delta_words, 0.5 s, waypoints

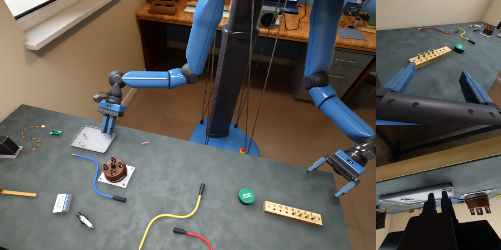R -325 679 547, -21 70 -68, 96 0 -30, 16. L 485 633 305, -81 34 -47, -50 0 86, 94. Base. Camera 708, 2 75 66, 100 -3 0

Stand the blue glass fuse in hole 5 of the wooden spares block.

R right 12 up 8 away 5 ccw 12 L right 0 B500500500
